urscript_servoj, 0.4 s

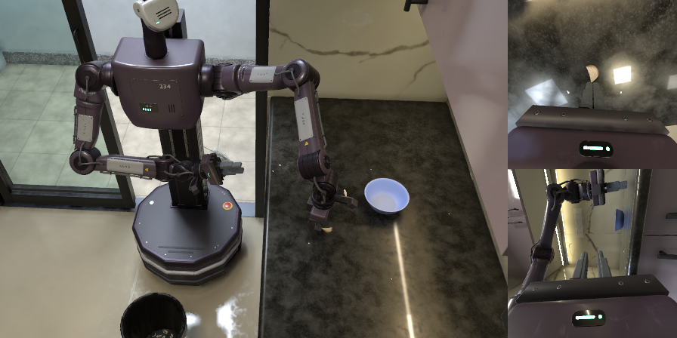R joints 31 13 -89 103 14 10 -59, 282 285 921, 13 95 28, 4 27 -96, 16. L joints -40 125 11 76 -62 33 -7, 472 553 869, 0 0 -100, 95 -31 0, 0. Torso joints 625. Camera 1419 399 2140, -68 -4 -73, -6 100 0
servoj([0.5378, 0.2254, -1.5594, 1.7951, 0.2490, 0.1769, -1.0327]) # right
rq_move(217) # right
servoj([-0.7015, 2.1769, 0.1930, 1.3349, -1.0755, 0.5727, -0.1231]) # left
rq_move(255) # left
set_torso([0.625])

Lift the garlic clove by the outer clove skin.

servoj([-0.6440, 2.2012, 0.1735, 1.3280, -1.1246, 0.6087, -0.1489]) # left
rq_move(245) # left
